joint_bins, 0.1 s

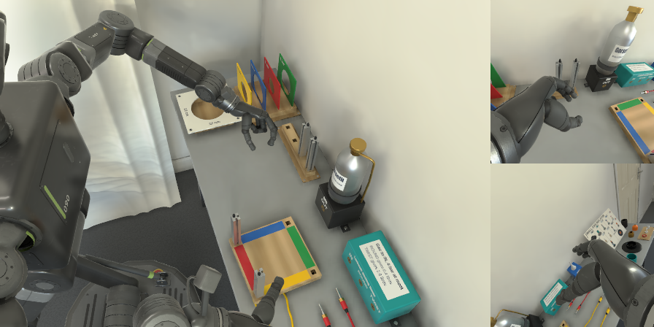R joints 52 72 -35 129 -139 67 -55, 499 -284 471, 67 57 -48, 66 -76 1, 96, tips 15 -12 123, 21 106 124, 4 106 125, -13 107 122, -28 104 102. L joints 26 70 -51 100 62 -17 64, 480 305 148, 20 -66 -72, -95 -30 1, 40, tips 14 -19 125, 24 -74 126, 6 -74 125, -10 -40 66, -21 -39 60. Torso joints 372. Base. Camera 399 -489 1130, 2 59 -80, 100 -4 0

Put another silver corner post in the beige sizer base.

127 128 128 128 127 128 128 255 128 128 128 128 128 128 128 128 128 128 128 128 128 128 128 128 123 136 114 157 120 93 106 128 128 128 128 128 128 128 128 128 128 128 128 128 128 128 129 128 128 128
